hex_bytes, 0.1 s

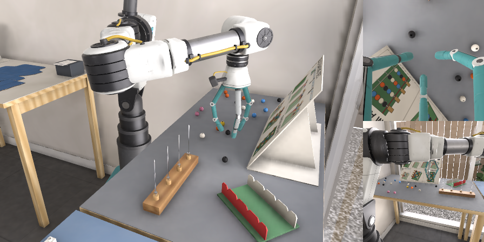R 154 398 783, 0 100 1, -5 -1 100, 47, tips 0 -28 200, 27 16 200, -27 16 200. Base. Camera 1283, 0 43 91, 100 0 0

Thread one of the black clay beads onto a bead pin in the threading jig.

8417738807F57FD7D8CD88007EE80081D80D8007E380D800800800800
